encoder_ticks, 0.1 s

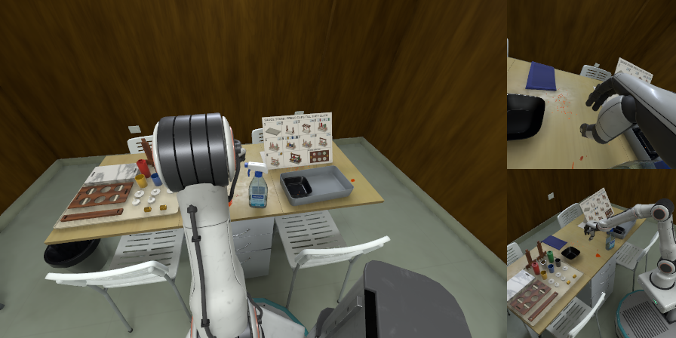R joints 58 15 114 -86 23 100, 364 -586 150, 13 -22 -97, -2 -98 22, 46, tips 21 33 177, 33 100 178, 9 100 178, -14 57 93, -30 55 85. Torso joints 426. Base. Head -68 39. Camera -28 75 754, 28 -72 -64, -93 -37 0
2703,2217,3348,1071,2310,3190,46,21,33,177,33,100,178,9,100,178,-14,57,93,-30,55,85,426,0,0,2048,1270,2497

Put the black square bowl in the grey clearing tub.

2657,2219,3386,827,2310,3405,45,21,33,177,33,100,178,9,100,178,-14,57,94,-30,55,84,426,0,0,2048,1271,2497
